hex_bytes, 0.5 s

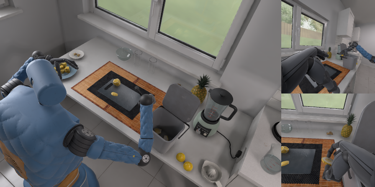R 124 1043 899, -38 86 33, 80 13 59, 13, tips 17 25 108, 26 65 109, 6 44 68, -13 41 61. L -373 975 1050, 61 57 -55, -79 43 -43, 96, tips 17 13 122, 29 -106 123, 6 -107 125, -18 -107 121. Camera 1241, 8 73 68, 99 -10 0

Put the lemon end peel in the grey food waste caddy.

4C580839F8D98FA8B9E1E8008008008008008008008008008008008008027FE803800800800000800800800800800800800800800800800800
